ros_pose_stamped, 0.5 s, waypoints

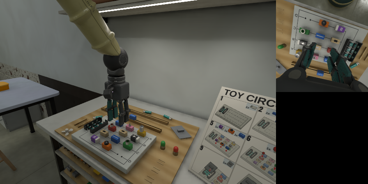R 690 -460 914, -2 0 -100, 46 89 -1, 46. Camera 197 -602 1213, 93 12 -35, 13 -99 1
pose: {position: {x: 0.6898, y: -0.4604, z: 0.9144}, orientation: {x: -0.237, y: -0.972, z: 0.003, w: 0.007}}
gripper: {position: 0.0462}

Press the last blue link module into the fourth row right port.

pose: {position: {x: 0.8185, y: -0.4936, z: 0.8782}, orientation: {x: -0.237, y: -0.972, z: 0.003, w: 0.005}}
